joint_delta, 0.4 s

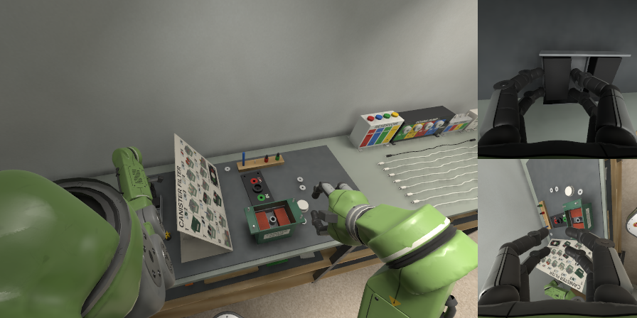R joints -28 -42 85 108 122 145 -53, 408 -22 1212, 57 30 -77, -71 -29 -64, 25, tips 18 -20 147, 18 20 146, -18 20 147, -18 -20 147. L joints 56 20 23 48 138 120 124, 347 598 842, -8 -7 -99, -76 -64 10, 42, tips 18 28 147, 18 -29 147, -18 -29 147, -18 29 146. Torso joints 793. Base. Camera 103 39 1638, 60 31 -74, 46 -89 0

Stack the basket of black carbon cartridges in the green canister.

Ri500500500m500500500r500500500 L499489522508483530483501t500500500i500500500m500500500r500500500 B500500500
